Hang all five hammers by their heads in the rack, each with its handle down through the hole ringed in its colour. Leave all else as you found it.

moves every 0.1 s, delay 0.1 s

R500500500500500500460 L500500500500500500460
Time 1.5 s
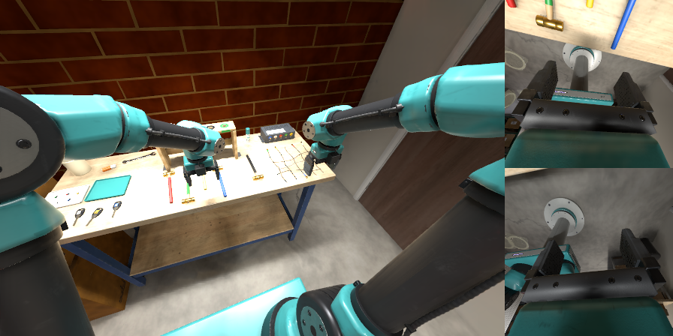C543 R562611362500600500595500532094 L452622359500600500595500532094

R491503503501500500460 L501502500502499497460
R477507507503500501460 L503505499504498493460
R463510511505500502466 L504508499506498489500
R455512514507500503500 L505508500509497486500
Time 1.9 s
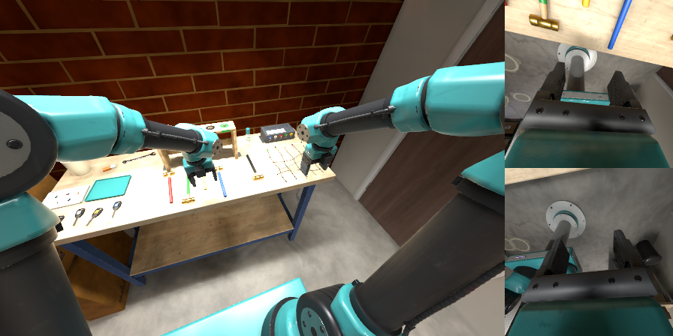C543 R555613364499600503595500532069 L453623359507600504594492534066

R450514516507500503500 L503507501511496485500
R448514516507500503500 L501505502513496486500
R448514516507499503500 L497503504514495488500
R448514516508499503500 L494501504515494490500
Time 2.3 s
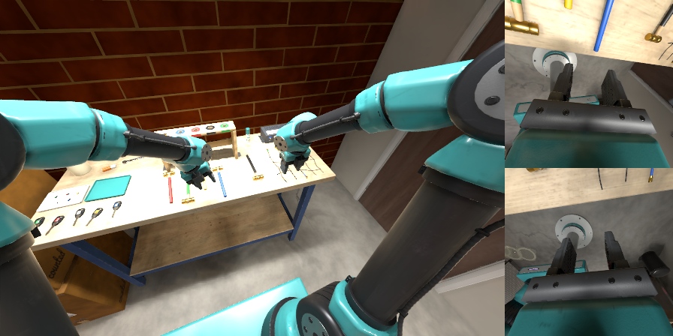C543 R537618370496599511595500532048 L454626359524595519589470535049

R448515516508500503500 L491499505515493491500
R448515516507500503500 L487498505516492492500
R448514516507500503500 L484495505516490494500
R447514516508500503500 L481493505516489495500
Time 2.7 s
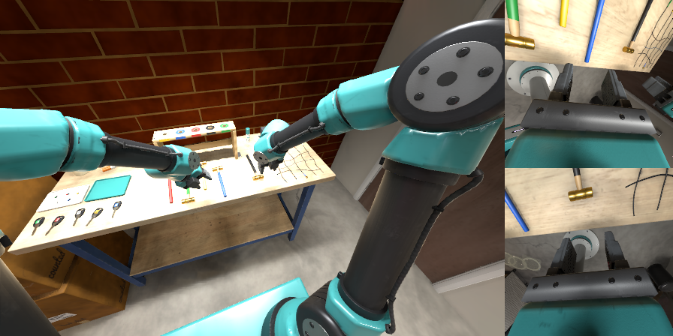C543 R511625378492597523595500533048 L449626362534582546578448535049

R449514516508499503500 L480491505515489496500
R448514516508499503500 L477490504515489496500
R448514516508500503500 L479486504515490495500
R448514516507500503500 L480483504515491494500
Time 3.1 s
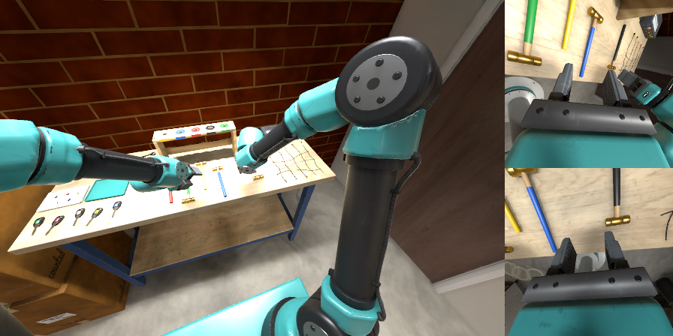C543 R489631384489594533594499533048 L440621364529567568569436534049

R447514517507499503500 L483482503515492494500
R449513516508499503500 L488483502513494494500
R453512515507500503500 L494488501508497495500
R460511513506500503500 L498495500
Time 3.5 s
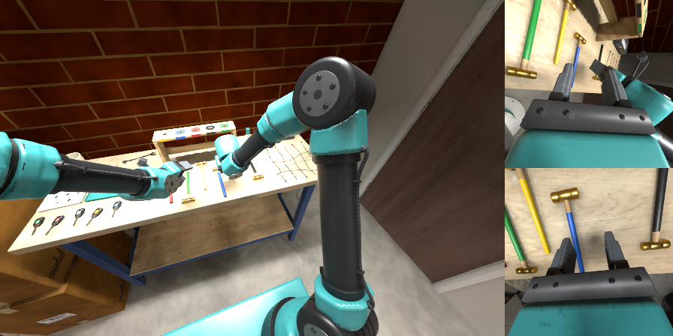C543 R467637391485589543594499534048 L434614365527550583559424526049

R474507509504500502500 L500499500501500500500
R488503504
hold
hold
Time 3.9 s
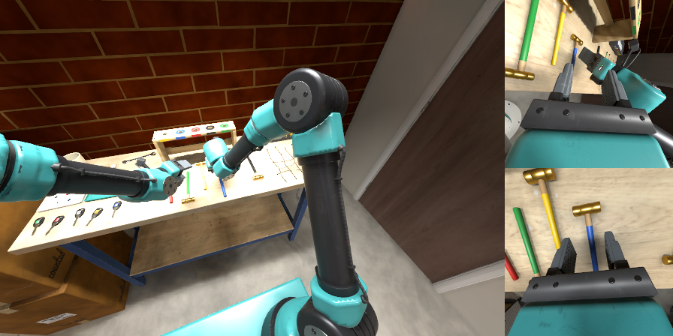C543 R458640394484587547594500533048 L434613365527548583558423525049

R501501501
R499509502
R498519504
R498525506
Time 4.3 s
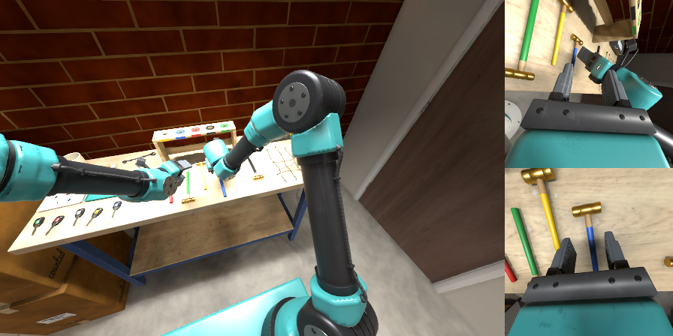C543 R457642394484587547594500533048 L434613365527548583558423525049

R498526507
R498521506501499501500
R498515504
R500508502500500500500
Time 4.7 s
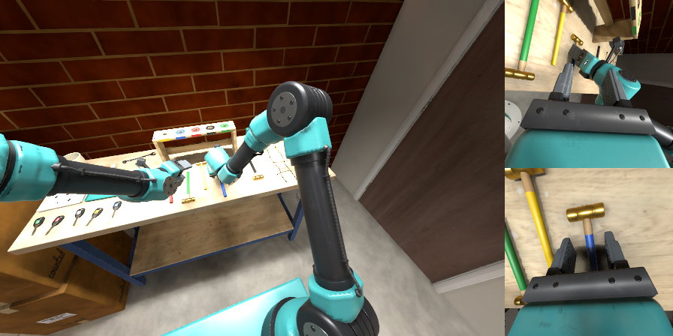C543 R457652397483586547594500534048 L434613365527548583559423525049

hold
hold
hold
R500500500500500500460
R500500500500500500460
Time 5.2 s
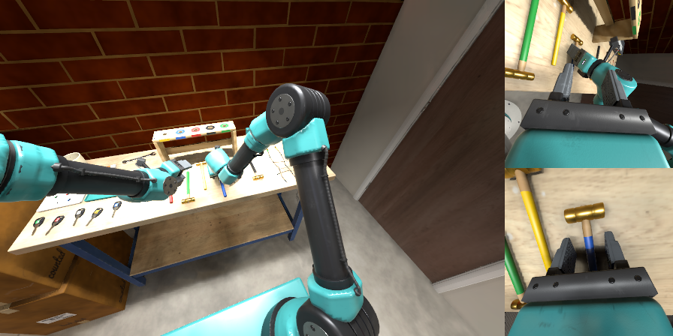C543 R457653397483587547594500534048 L434613365527548583558423525049

R500500500500500500460
R500500500500500500465
hold
hold
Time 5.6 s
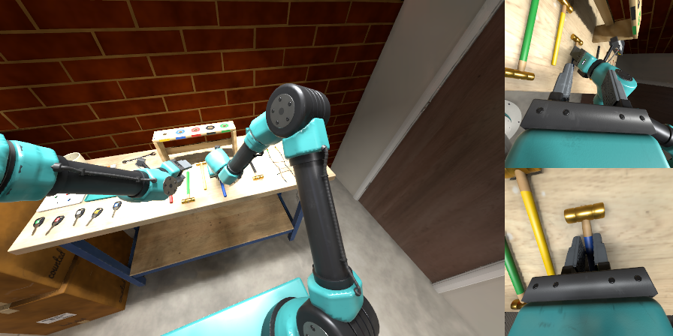C543 R457653397483587547594500534017 L434613365527548583558423525049

hold
hold
R500495499 L501498502501500499500
R501486497 L503494506504500496500
R507474495499498499500 L506489511507501493500
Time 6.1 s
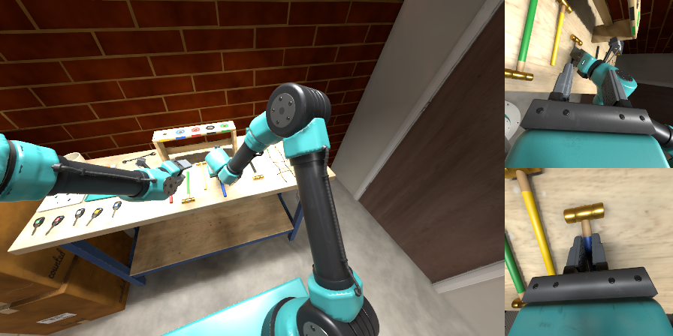C543 R457652397483587547594500534013 L434613366528547584557422524049

R514465494496495497500 L508486514509502491500
R520466496494493497500 L509485515510502491500
R521476498493491496500 L509486513510501491500
R521485500493490496500 L508486512509501492500
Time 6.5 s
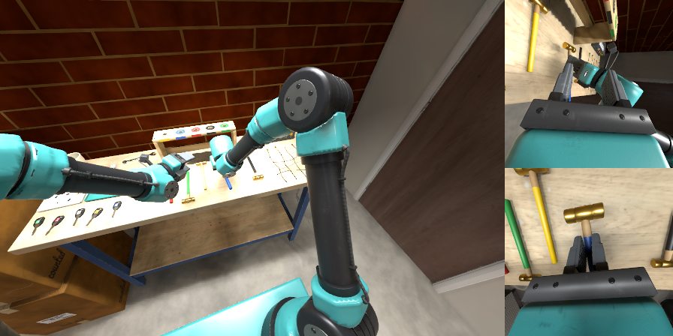C543 R463639395482590540591500541013 L438607372535531588547413512049

R517487497493489499500 L507488511507501493500
R513488493493487502500 L506490510507501494500
R508487490494486505500 L504493506505501496500
R503487488496485508500
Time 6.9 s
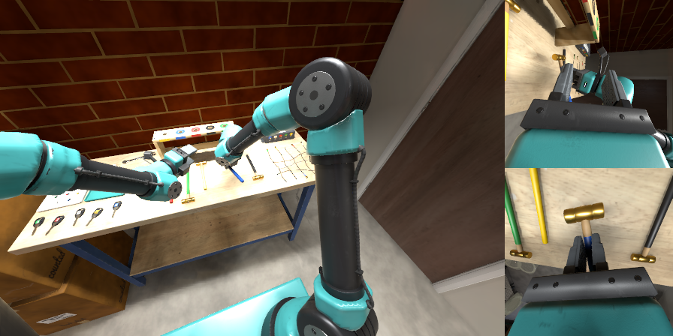C543 R470634394478593528584503555013 L440602376538519590539408503049

R499485487498485510500 L500499500
R495485487499486510500
R491482488502487511500
R489481488503488512500
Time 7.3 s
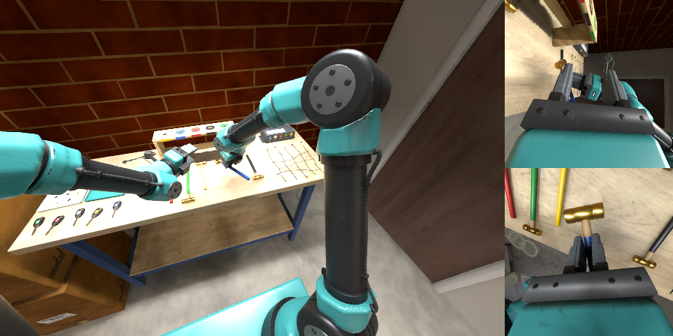C543 R469627388458589518567517573013 L441602376539517590538407501049

R487478489505489513500
R486478490506489513500
R485476491508490513500
R484474493509492513500
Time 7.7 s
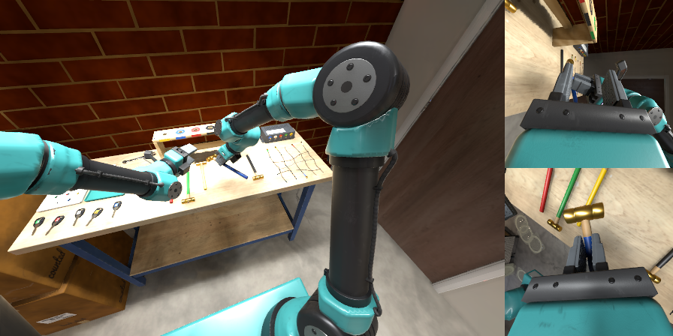C543 R464619383442580516552521583013 L441602376539517590538407501049

R485475494509493512500
R488478496508495510500
R492485498505497506500
hold
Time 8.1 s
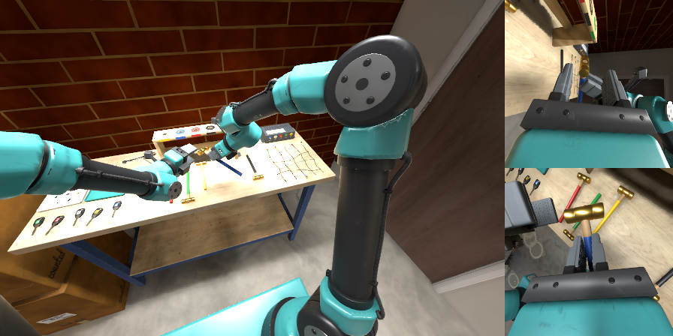C543 R457608380427565520540517590013 L441602376539517590538407501049

hold
R500500500500500501500
R500500500
hold
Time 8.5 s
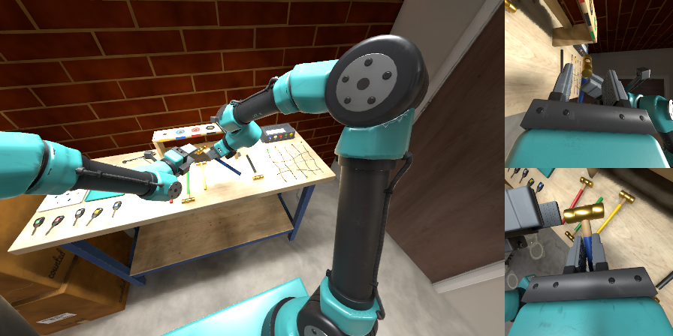C543 R457608380426564519539517591013 L441602376539517590538407501049

hold
L503502507
L507504516501499499500
L509505520
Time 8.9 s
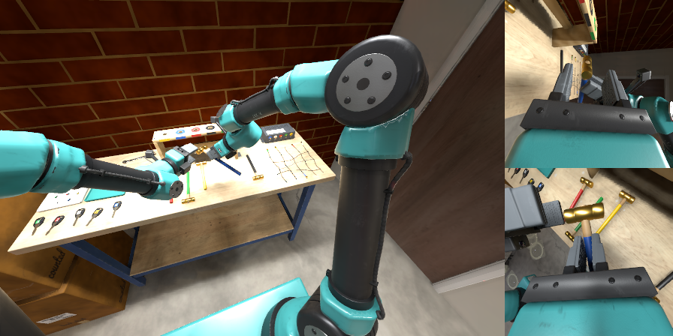C543 R457608380426564519539517591013 L441602378539517591538407501049

L508504519
L505502512
L503501505
hold
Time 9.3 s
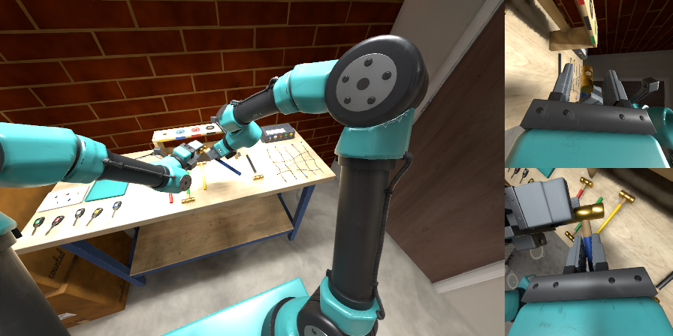C543 R457608380426564519539517591013 L444604385538516591537407501049

L500500500
L499500500500500500460
L500500500500500500460
L500500500500500500460
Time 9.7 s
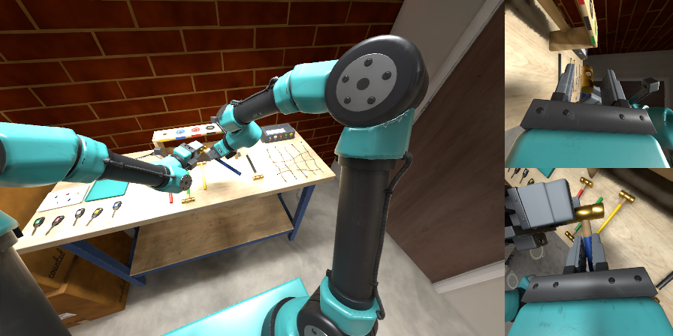C543 R457608380426564519539517591013 L444604385538516591537407501040

L500500500500500500465
hold
hold
hold
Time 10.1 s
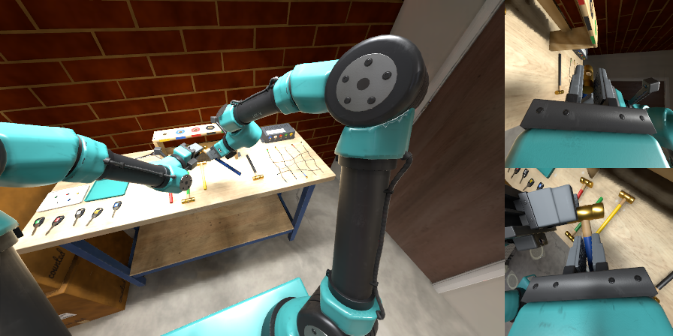C543 R457608380426564519539517591013 L444604385538516591537407501020

hold
R500500500500500500535
hold
hold
hold
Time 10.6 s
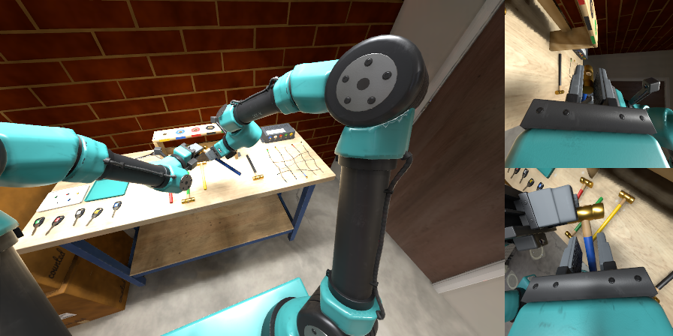C543 R457608380426564519539517591032 L444604385538516591537407501020

hold
hold
R502497500
R509488500500501499500
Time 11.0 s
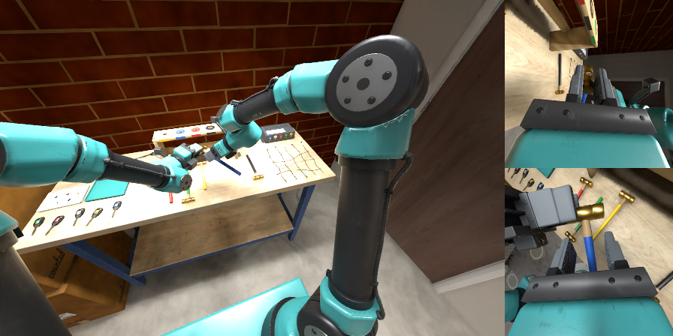C543 R457608380426564519539517591048 L444604385538516591537407501020

R518481502499502497500 L499497500500500501500
R527482507496506494500 L496490502502499506500
R533489513495510490500 L492483505504498510500
R533493517496513488500 L490477506506498514500
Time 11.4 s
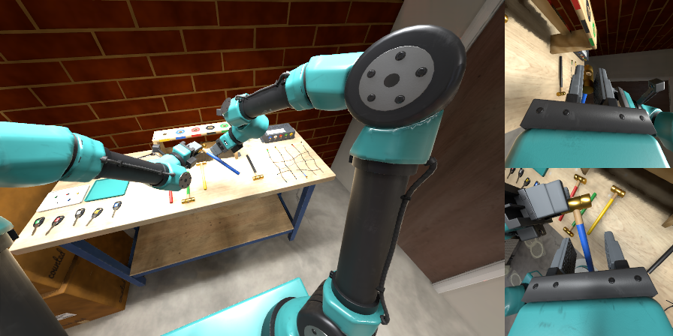C543 R466601382432570521545518587048 L443601386536517592543410500020

R529495519497515489500 L488474507507498516500
R526493520499517490500 L487471507507498517500
R523489521501518491500 L487473507506498517500
R519484521503518493500 L487472507507498517500
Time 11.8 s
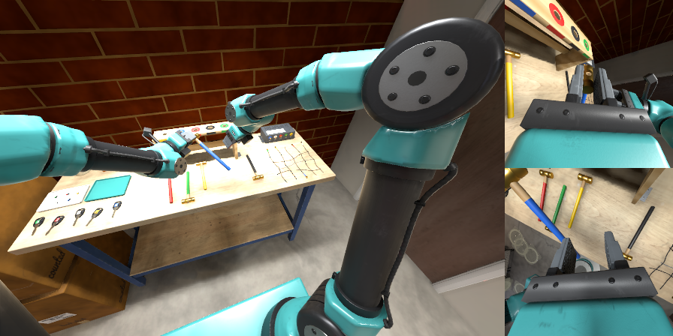C543 R478598391449580532566512574048 L438590389530516594563423493020

R516481520505518495500 L487472508507498517500
R511477518507518497500 L487472507507497517500
R507476515508516499500 L487472507507497517500
R504479511508513501500 L487471507507498517500
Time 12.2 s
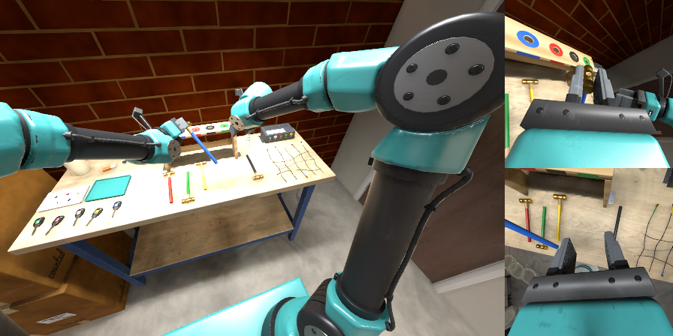C543 R485589399465580549583502555048 L432578392523513597581443488020

R501484507507509502500 L488472507507498517500
R500492504504505502500 L487471507507498517500
R500498501 L487472507507498517500
L487472507507497517500
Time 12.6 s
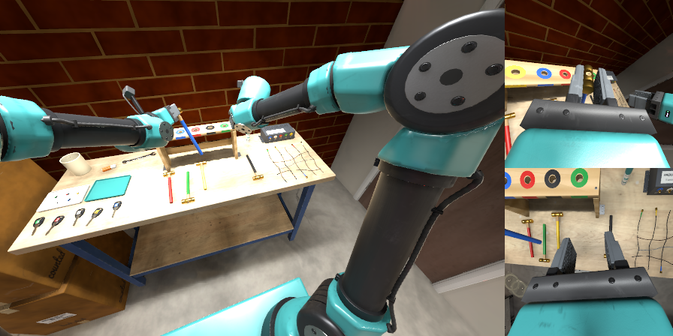C543 R485584401470575558589500546048 L427567395518509598592464486020

L487472509507497517500
L486472515507498516500
L484475523506498514500
L483483535504499510500
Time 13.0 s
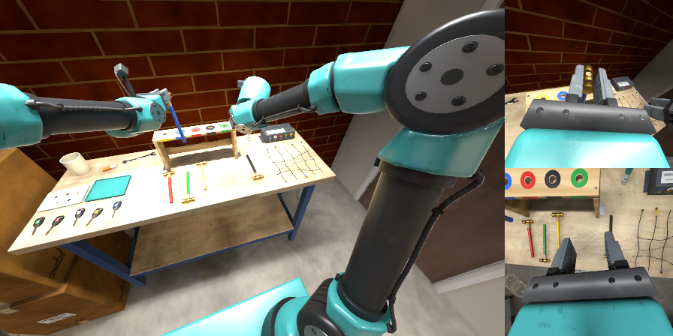C543 R485584401470575559589500545048 L421554401513502599599493487020

L482490542502499505500
L485497539
L490498529501500500500
L494499515
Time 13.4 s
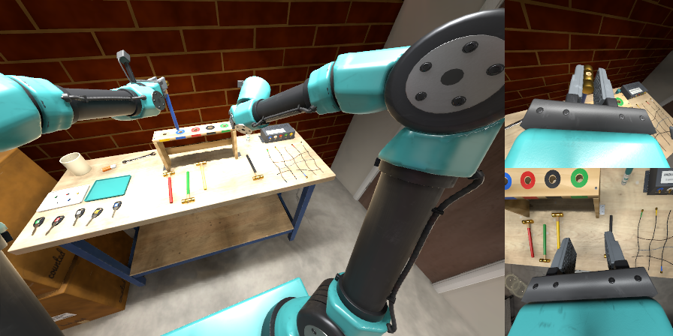C543 R485584401470575559589500545048 L414550417512500599599500488020

hold
hold
hold
L501504502
L501509503
